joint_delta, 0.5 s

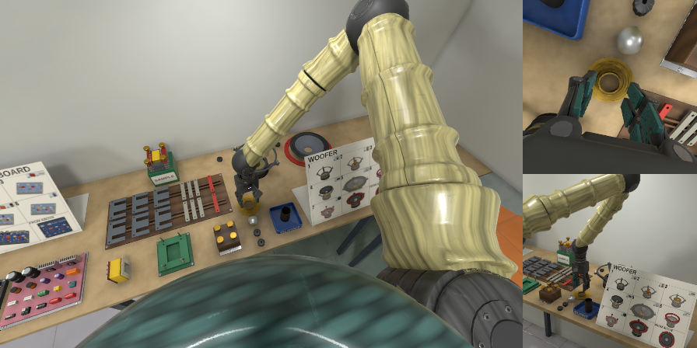R joints 108 24 32 116 -97 -38 85, 597 -132 61, 1 0 -100, -3 100 0, 53. Torso joints 785. Base. Head -19 52. Camera 121 -25 846, 58 -20 -79, -33 -94 0

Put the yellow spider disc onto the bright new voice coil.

R456492499470468511515500 T502 B500500500
